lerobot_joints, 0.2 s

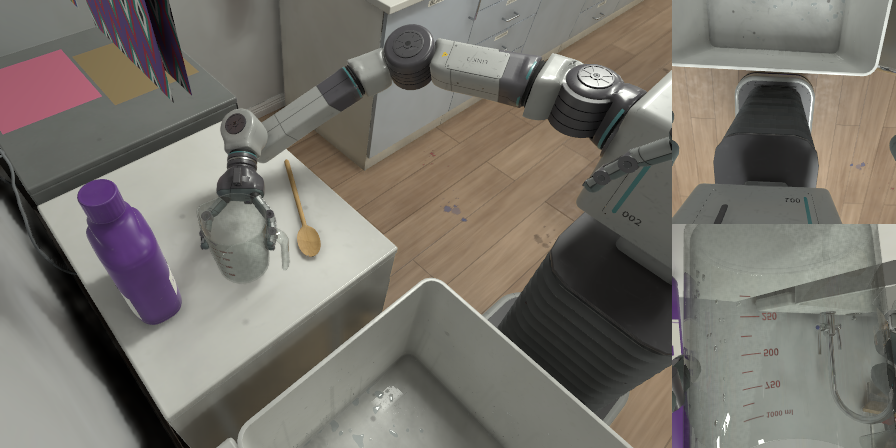R joints 92 75 -111 60 3 62 -18, 668 -540 92, 59 73 -35, -77 64 3, 105, tips 0 -61 146, 12 61 147, -12 62 147. L joints 155 12 -106 76 -38 101 -29, 414 -40 436, 0 0 -100, 0 -100 0, 126, tips 0 75 145, 12 -74 147, -12 -74 147. Torso joints 199. Camera 887 -43 805, -43 -45 -78, -76 65 4
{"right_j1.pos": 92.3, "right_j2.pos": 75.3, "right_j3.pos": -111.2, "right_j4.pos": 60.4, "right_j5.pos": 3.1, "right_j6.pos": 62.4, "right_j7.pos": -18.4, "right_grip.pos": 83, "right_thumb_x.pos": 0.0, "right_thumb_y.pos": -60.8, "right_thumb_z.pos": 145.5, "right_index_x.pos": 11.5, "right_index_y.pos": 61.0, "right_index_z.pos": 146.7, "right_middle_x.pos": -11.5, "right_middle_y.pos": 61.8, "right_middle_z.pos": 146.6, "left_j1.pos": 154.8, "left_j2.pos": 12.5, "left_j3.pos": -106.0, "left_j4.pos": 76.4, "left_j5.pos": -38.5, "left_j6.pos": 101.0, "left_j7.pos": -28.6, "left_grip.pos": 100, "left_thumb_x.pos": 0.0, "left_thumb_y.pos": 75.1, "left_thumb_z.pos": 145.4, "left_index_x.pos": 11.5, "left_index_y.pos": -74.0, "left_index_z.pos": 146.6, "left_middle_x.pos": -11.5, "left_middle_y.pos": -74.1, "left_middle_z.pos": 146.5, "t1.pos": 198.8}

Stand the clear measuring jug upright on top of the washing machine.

{"right_j1.pos": 90.3, "right_j2.pos": 74.9, "right_j3.pos": -110.8, "right_j4.pos": 60.3, "right_j5.pos": 4.7, "right_j6.pos": 61.5, "right_j7.pos": -20.9, "right_grip.pos": 72, "right_thumb_x.pos": 0.0, "right_thumb_y.pos": -37.9, "right_thumb_z.pos": 148.0, "right_index_x.pos": 11.5, "right_index_y.pos": 38.8, "right_index_z.pos": 147.9, "right_middle_x.pos": -11.5, "right_middle_y.pos": 38.5, "right_middle_z.pos": 148.6, "left_j1.pos": 154.8, "left_j2.pos": 12.5, "left_j3.pos": -106.0, "left_j4.pos": 76.5, "left_j5.pos": -38.5, "left_j6.pos": 101.0, "left_j7.pos": -28.6, "left_grip.pos": 100, "left_thumb_x.pos": 0.0, "left_thumb_y.pos": 75.1, "left_thumb_z.pos": 145.4, "left_index_x.pos": 11.5, "left_index_y.pos": -74.0, "left_index_z.pos": 146.6, "left_middle_x.pos": -11.5, "left_middle_y.pos": -74.0, "left_middle_z.pos": 146.5, "t1.pos": 198.9}
